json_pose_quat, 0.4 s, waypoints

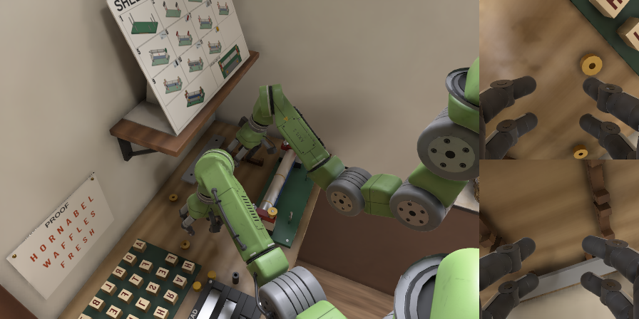R 572 -295 936, 34 5 -94, 21 97 13, 39, tips 18 -27 147, 18 28 147, -18 27 147, -18 -27 147. L 549 -39 898, 21 2 -98, 67 72 16, 39, tips 19 28 147, 18 -28 147, -18 -27 146, -18 27 146. Base. Camera 211 371 1678, 34 -62 -71, -87 -49 2
{"right": {"position": [0.572, -0.295, 0.936], "rotation": [0.168, 0.113, 0.978, 0.045], "gripper": 0.039, "thumb": [0.018, -0.027, 0.147], "index": [0.018, 0.028, 0.147], "middle": [-0.018, 0.027, 0.147], "ring": [-0.018, -0.027, 0.147]}, "left": {"position": [0.549, -0.039, 0.898], "rotation": [0.093, 0.368, 0.924, 0.048], "gripper": 0.039, "thumb": [0.019, 0.028, 0.147], "index": [0.018, -0.028, 0.147], "middle": [-0.018, -0.027, 0.146], "ring": [-0.018, 0.027, 0.146]}, "base": [0.000, 0.000, 0.000]}

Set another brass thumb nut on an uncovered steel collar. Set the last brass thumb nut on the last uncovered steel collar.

{"right": {"position": [0.663, -0.182, 0.894], "rotation": [0.281, -0.047, 0.958, 0.019], "gripper": 0.038, "index": [0.018, 0.027, 0.147]}, "left": {"position": [0.582, -0.009, 0.867], "rotation": [0.107, 0.369, 0.921, 0.056], "gripper": 0.038}}
